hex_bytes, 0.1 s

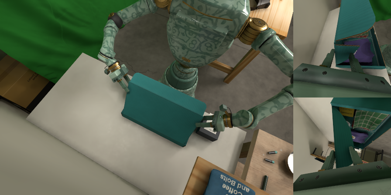R -80 837 417, 54 60 -59, 34 49 80, 45. L 291 839 224, -80 59 11, 46 50 73, 45. Base. Camera 1864, 2 92 39, 100 -2 0

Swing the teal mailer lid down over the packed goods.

7F98258047FF7FF7D19EB80081B7FD80A8148299D7800800800
